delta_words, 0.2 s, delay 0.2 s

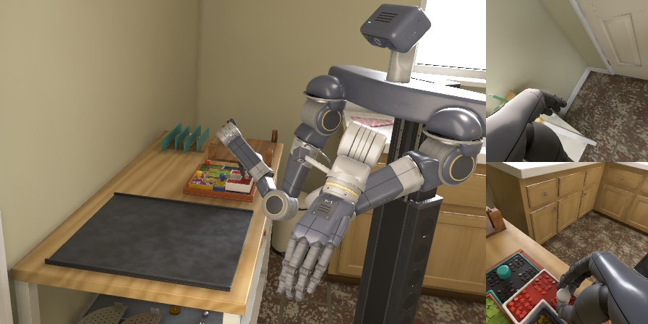R 62 639 1650, -15 87 46, 98 6 21, 14, tips 13 31 124, 25 59 126, 6 61 125, -9 41 57, -19 36 59. L 136 440 690, 0 100 0, 63 0 78, 96, tips 15 12 123, 21 -106 124, 4 -106 125, -13 -107 122, -28 -104 102. Base. Camera 721, 2 34 94, 100 -7 0

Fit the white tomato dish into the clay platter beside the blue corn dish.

R down 18 tipaway 0 close 13t504519493i497488496m499491496r500500500l501500500 L right 0 B500500500
